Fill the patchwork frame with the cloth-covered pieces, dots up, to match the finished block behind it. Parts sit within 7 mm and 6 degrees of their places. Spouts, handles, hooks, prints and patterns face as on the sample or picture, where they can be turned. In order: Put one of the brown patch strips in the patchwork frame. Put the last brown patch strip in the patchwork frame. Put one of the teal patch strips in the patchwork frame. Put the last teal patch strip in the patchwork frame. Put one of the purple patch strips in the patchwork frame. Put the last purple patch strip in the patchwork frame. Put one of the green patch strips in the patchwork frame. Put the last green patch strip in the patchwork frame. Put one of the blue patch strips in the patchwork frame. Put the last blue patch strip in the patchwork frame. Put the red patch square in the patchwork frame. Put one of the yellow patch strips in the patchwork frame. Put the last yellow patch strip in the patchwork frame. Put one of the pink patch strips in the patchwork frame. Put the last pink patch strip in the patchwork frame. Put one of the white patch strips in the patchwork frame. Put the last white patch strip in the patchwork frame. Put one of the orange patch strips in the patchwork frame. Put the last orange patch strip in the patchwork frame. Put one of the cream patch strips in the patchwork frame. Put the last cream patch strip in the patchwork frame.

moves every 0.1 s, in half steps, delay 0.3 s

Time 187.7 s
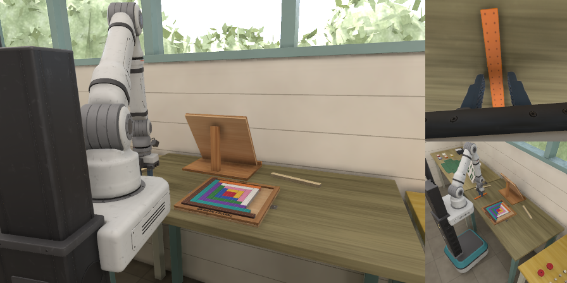C514 R433607509500600499595500470034e433457489

hold
hold
hold
hold
hold
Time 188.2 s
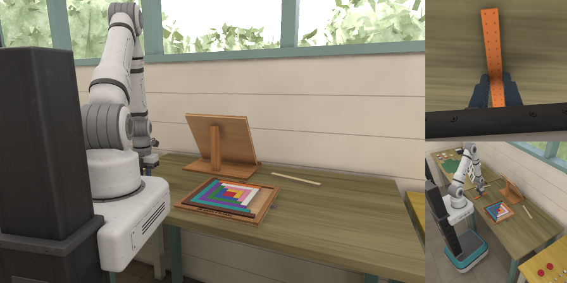C514 R433607509500600499595500470020e433457489

hold
R500488500
R501476498
R510466495
R522464491500502500500
R543464487
R565468479500504500500
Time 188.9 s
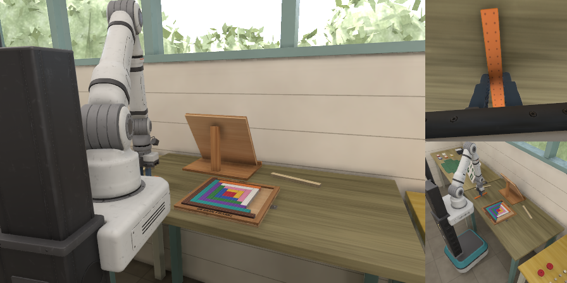C514 R433605509500600499595500470019e433455487

R585476471500504500500
R596484468501504498500
R603490468
R604496466498504499500
